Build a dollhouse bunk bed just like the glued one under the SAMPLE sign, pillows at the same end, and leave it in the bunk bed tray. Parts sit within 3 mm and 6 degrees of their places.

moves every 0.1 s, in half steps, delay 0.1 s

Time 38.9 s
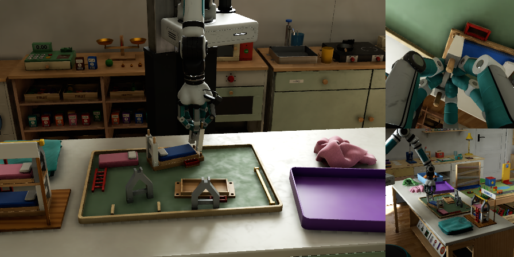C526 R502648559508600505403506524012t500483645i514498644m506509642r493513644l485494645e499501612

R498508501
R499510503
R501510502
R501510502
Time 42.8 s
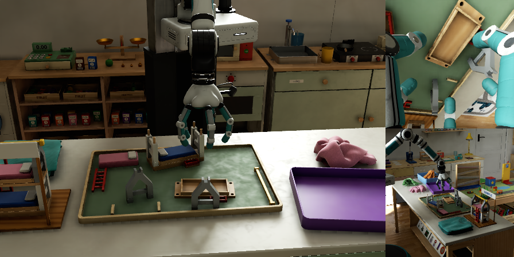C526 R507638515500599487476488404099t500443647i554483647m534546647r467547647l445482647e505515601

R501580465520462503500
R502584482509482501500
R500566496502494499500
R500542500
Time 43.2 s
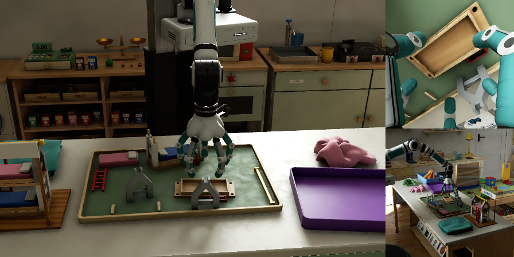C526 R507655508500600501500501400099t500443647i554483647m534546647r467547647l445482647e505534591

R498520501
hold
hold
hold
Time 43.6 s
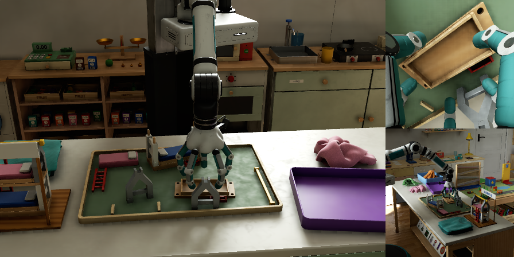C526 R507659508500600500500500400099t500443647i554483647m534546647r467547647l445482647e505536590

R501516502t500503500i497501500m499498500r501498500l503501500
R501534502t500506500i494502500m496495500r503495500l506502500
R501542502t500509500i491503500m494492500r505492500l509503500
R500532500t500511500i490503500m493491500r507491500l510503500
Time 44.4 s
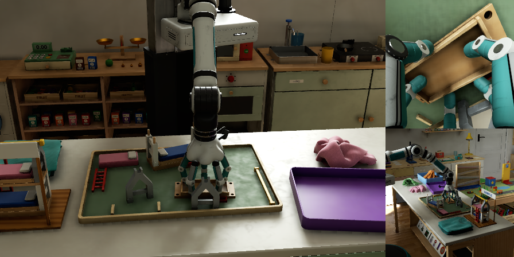C526 R507668508500600500500500400073t500455648i538487647m525536648r474536648l461488647e505542589

R501500502t500508497i496502497m495492496r505492496l505501497
Rt500512497i493502497m494490496r506490496l507502497
Ri494502498
Rt500511498m496491498r504491498
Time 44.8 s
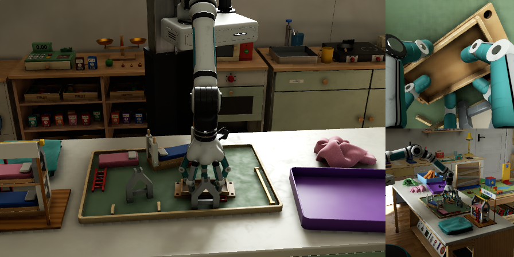C526 R507668508500600500500500400071t500454647i532490644m524534646r476535646l468489644e505542589

hold
R499496503t500511497r503491498
R499480503
R499460503
R500442500m497491498r503491498
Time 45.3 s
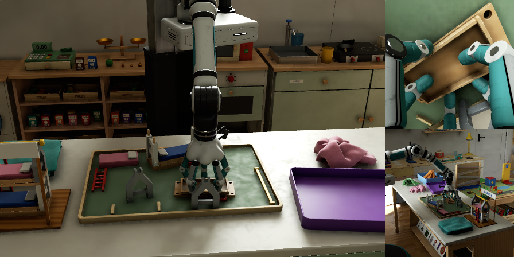C526 R507667509500600500500500400070t500454647i530490643m524534646r476534646l470490644e505541589

R501434502
R501428502
R498428505500498500500m498490498
R494426511500496500500
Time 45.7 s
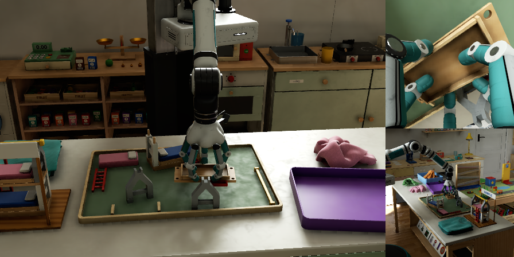C526 R508652509500600500500500400070t500454647i530490643m524534646r476534646l470490644e505529593

R489426521500494500500r502491498
R479432545500490500500
R468444568500484500500
R457464589500478500500
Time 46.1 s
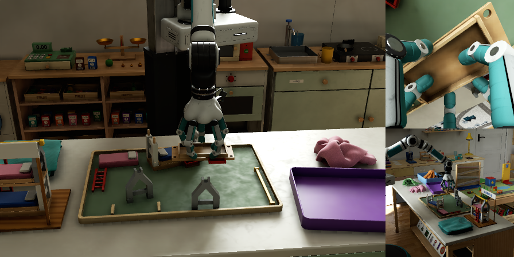C526 R504637515500600499506499400070t500453647i530490643m524533646r476534646l470490644e503514601

R451484601503474501500
R448494608503472501500m499491497r501491498
R449498608502472499500
R453500600500474500500
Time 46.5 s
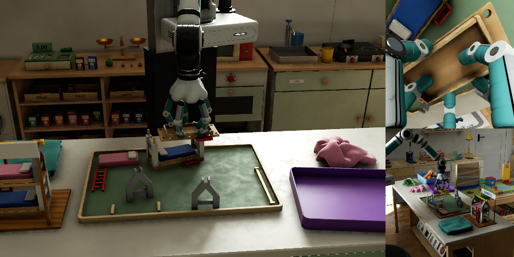C526 R493634536500600500525499403070t500453647i530490643m524533646r475533646l470490644e498501613

R459502582501478502500
R475512551503486501500
R491522521m500490498r500490498
R498518505
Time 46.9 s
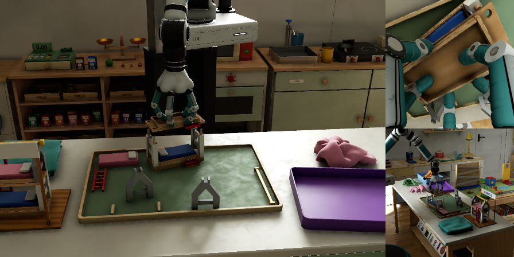C526 R486636551500600500538500408070t500453647i530490643m525533646r475533646l470490644e495497617

hold
R501498502
hold
hold
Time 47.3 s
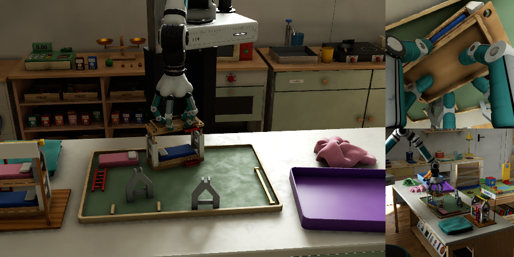C526 R486638551500600500538500408070t500453647i530490643m525533646r475533646l470490644e495498616

hold
R500500500
R502504499501500502500
R502508499503500503500
R500510500
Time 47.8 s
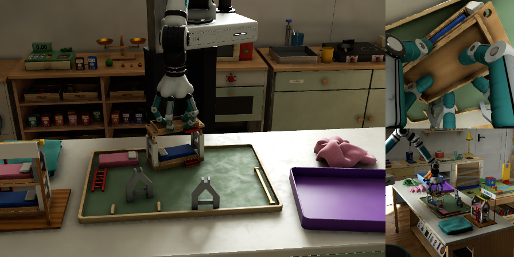C526 R487639551499600502538502408070t500453647i530490643m525533646r475533646l470490644e495499615

R500508500
R499508503
R499510503
R499510503
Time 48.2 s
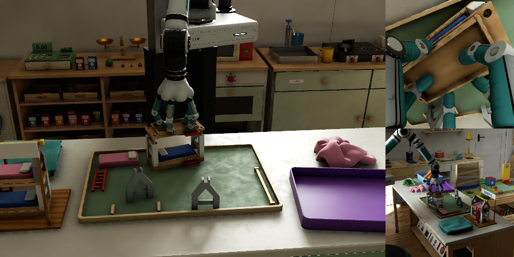C526 R486641550499600502538502408070t500453647i530490643m525533646r475533646l470490644e495500614

R501510502
R501508502
R501510502
R501510502
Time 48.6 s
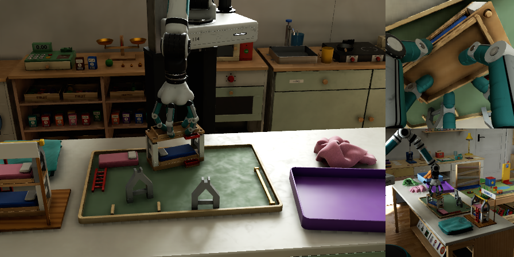C526 R487644550499600502538502408070t500453647i530490643m525533646r475533646l470490644e495501612

R499508503
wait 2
Rt500511497m499493499r501493498
Rt500505499m500497500r500497500
R501498502t500499500m501500500r499500500
Ri501500500m501501500r499500500l499500500
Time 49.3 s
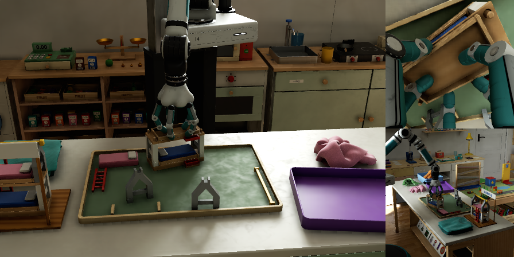C526 R487645550499600502538502408072t500451647i530490643m525533646r475533646l470490644e495502612

Rr499501500
Rt500499500i502499500m501501500l498499500
Rt500498500i503499500m502502500r498502500l497499500
R498496501t500494500i509497501m505506500r495507500l491497501
R498478501t500492499i517495502m508511500r494509500l483495502
R494458502498496501500t500490500i520494503m508512501r493510501l480494503
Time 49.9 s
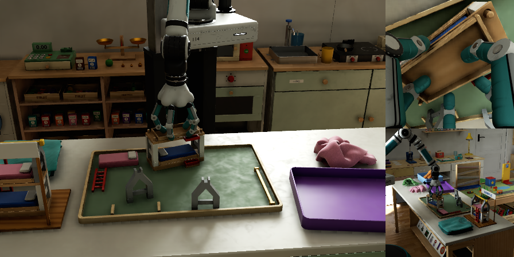C526 R487645550499600502538502408082t500447647i536488644m528537646r472538646l464488644e495502612

R471450503488476502500t500490500i519494502m507511501r493510500l481494502
R442452501479452506500t500490500i515495501m506509501r493510500l484495501
R425464501475438512500t500489500i513495500m506509500r493510500l487495500
R421478501474434516500t500490500i512496500m506509500r494510500l488496500
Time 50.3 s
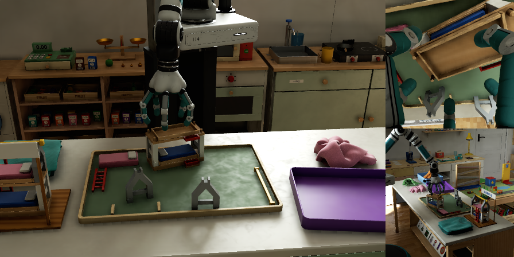C526 R476634550496599488564493423114t500432647i560481647m538552647r462551647l440481647e492494621

R418490500481432518500t500494500
R414496499490428523500t500499500
R413500497500428522500
R419504497513434512500t500502500
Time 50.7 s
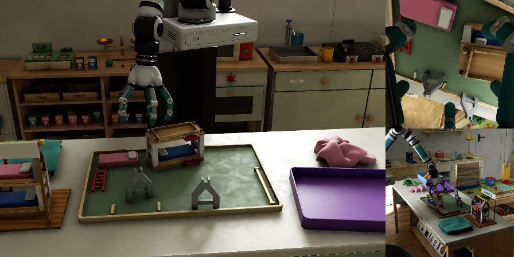C526 R458633549492597476594500466127t500427647i568478647m542558647r459558647l432478647e485494624

R424508497524440506500
R430534497528444500500
R438566494530448495500
R455592496526462494500
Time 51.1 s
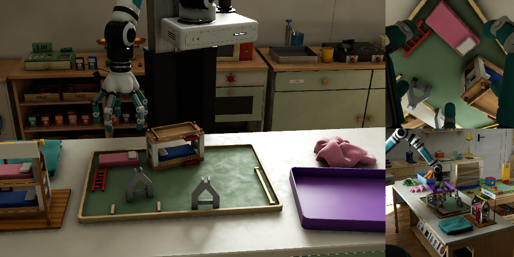C526 R445639548498600491600503503127t500428647i568478646m542558647r458558647l432478647e478500619

R476598499514480497500
R494582502
R501554504
R501528504499500503500
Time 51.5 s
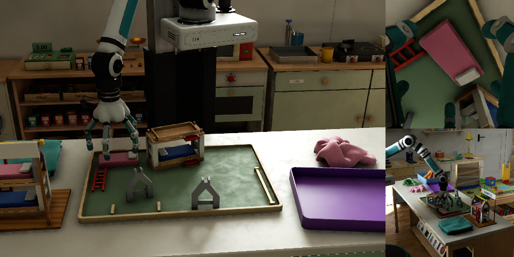C526 R440659548501600500599499517127t500429647i568478647m542558647r458558647l432478647e469518607

hold
hold
hold
hold
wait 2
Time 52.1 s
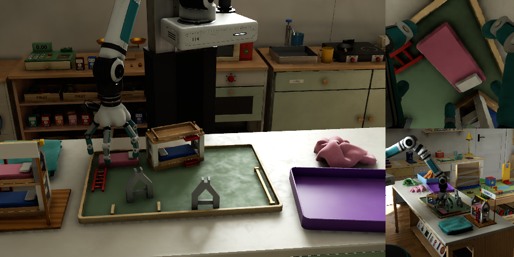C526 R440660548500600500599500517127t500429647i568478647m542558647r458558647l432478647e469519606

R503498501
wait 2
R501500504i499500500
R501514504t500504500i496501500m498498500r502497500l503501500
R503528503t500508500i493502500m496495500r504494500l506502500
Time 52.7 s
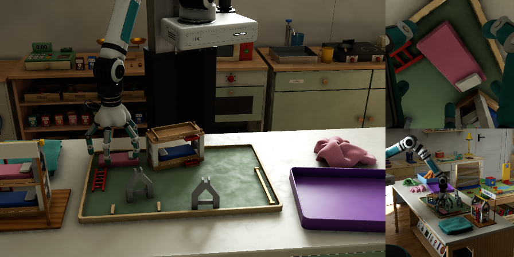C526 R440661548500600500599500517126t500429647i567478646m542558647r459558647l432478647e469520606

R503532501t500510500i490503500m495492500r506492500l509503500
R501526502t500509500i489503500m494491500r506491500l510503500
R501514502t500506500i489504500m494491500r506491500l511503500
R501504502t500493500i489504500m500501500r507490500l511504500
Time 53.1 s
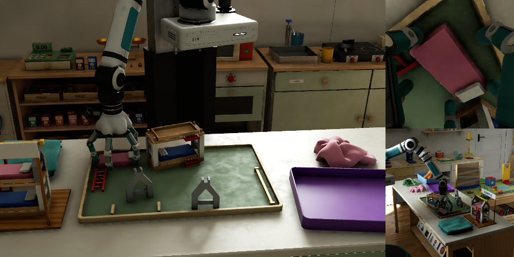C526 R441667548500600500599500517107t500439647i556482646m537550647r465549647l442481647e468524604

Ri489504500r501498500l511504500
Ri489503500r499502500l511504500
Ri489503500l511503500
Ri489504500l511503500
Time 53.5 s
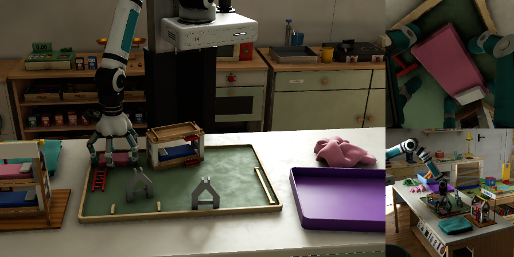C526 R441668548500600500599500517111t500432647i544486647m538552647r466546647l455486647e468524604

Ri490503500l511503500
Rt500507500i498501499m496496500r504495500l502501499
Rt500511500i496502497m493491500r508490499l504502497
R501494502t500513499i493503496m491488499r510487498l506502496
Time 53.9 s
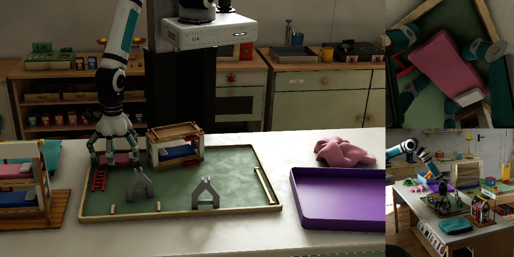C526 R441668548500600500599500517107t500435647i536488647m537551647r466547647l464488647e468524604

R501478502
R501460502
R501444502t500506500
R501436502m493493500
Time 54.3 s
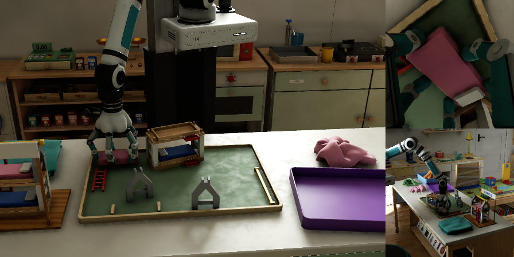C526 R441662548500600500599500517100t500440646i535488645m536547646r467543646l466489645e469519606

R501432502l504501499
R501430504500504500500
R508426503500512500500
R514424503500524500500
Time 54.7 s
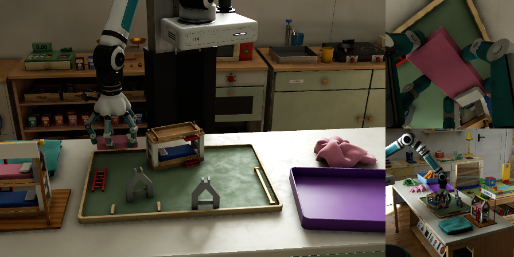C526 R441648548500600500599500515100t500440646i535488645m536547647r467543646l466489645e472510612

R527432504501548497500
R538444504499570498500
R545466506500580500500
R548482507502584499500
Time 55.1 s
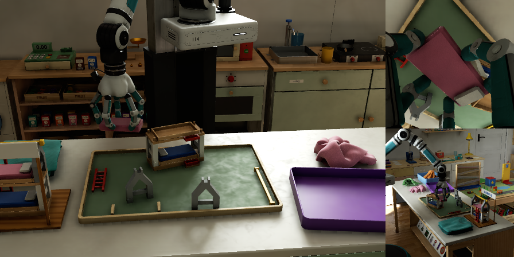C526 R447635548500600499597500475100t500440646i535488645m535547647r467543646l466489645e478502617

R547494505502584499500
R547498505500584500500
R545498506500584500500i494502498m493494499r509493499
R546496508499584498500
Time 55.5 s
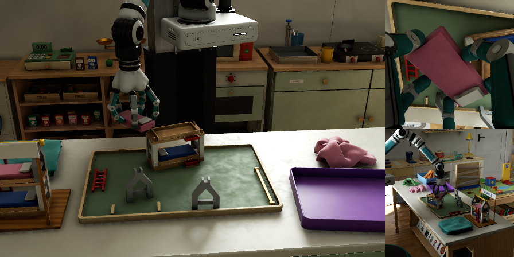C526 R457634549500600500564500423100t500440646i535488645m535547647r467543646l466489645e483499618

R546498508499584498500
R547498505500586500500
R545498506500586500500
R545498506500584500500
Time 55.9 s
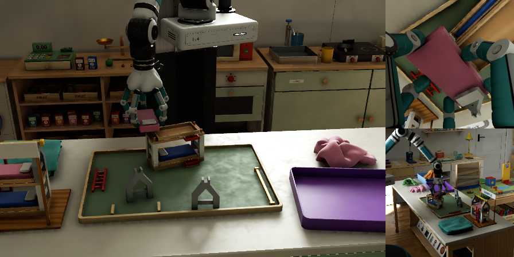C526 R467634550500600500507500400100t500440646i535488645m536547647r467543646l466489645e487497618

R546498508499584498500
R545498506499584498500
R547498505500584500500
R547498505500584500500
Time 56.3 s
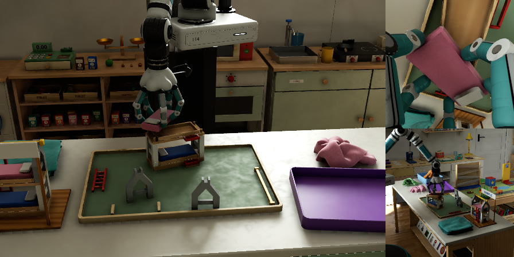C526 R477634552500600500447500415100t500440646i535488645m536547647r467543646l466489645e492496619

R545500506499582498500
R542502507499576498500
R526512505500550500500
R510522503500522500500
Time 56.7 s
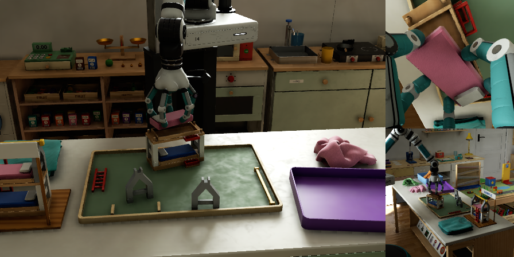C526 R486635553500600500410500457100t500440646i535488645m536547647r467543646l466489645e496495619

R501518502
hold
hold
hold
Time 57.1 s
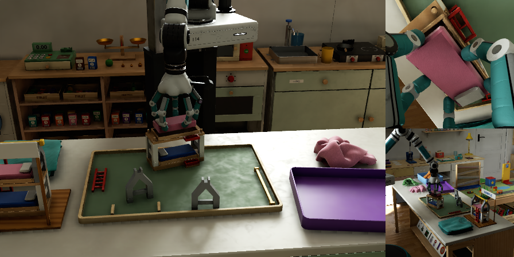C526 R487638553500600500408500462100t500440646i535488645m536547647r467543646l466489645e495497617

hold
Ri494501498m492495499r510493498l504500499
hold
R498498501
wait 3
R501500502500502500500
R501506504
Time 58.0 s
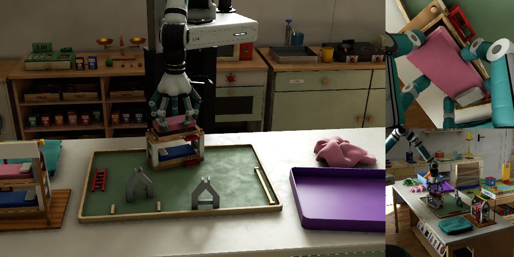C526 R487638552500600500408500462100t500440646i535488645m535547646r467543646l466489645e495497617

R501508504
R501510504498500501500
R501510504
R501510504
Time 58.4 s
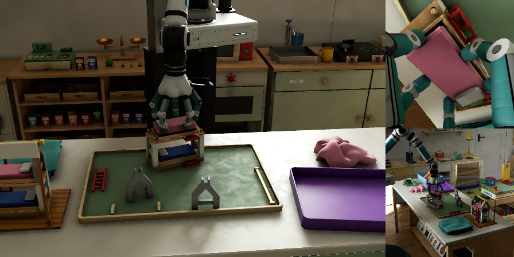C526 R487639553500600500407500462100t500440646i535488645m535547646r467543646l466489645e495497617

R501510502
R501510502
R499508503
R499504503
